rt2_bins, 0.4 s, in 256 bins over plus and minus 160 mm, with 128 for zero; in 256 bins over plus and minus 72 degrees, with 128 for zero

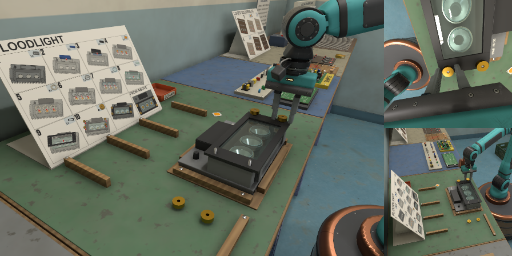R 408 302 92, 0 1 -100, 94 35 0, 32. Camera 86 911 388, 66 -59 -47, -65 -76 4

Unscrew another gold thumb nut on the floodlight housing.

0 128 128 129 128 128 57 180
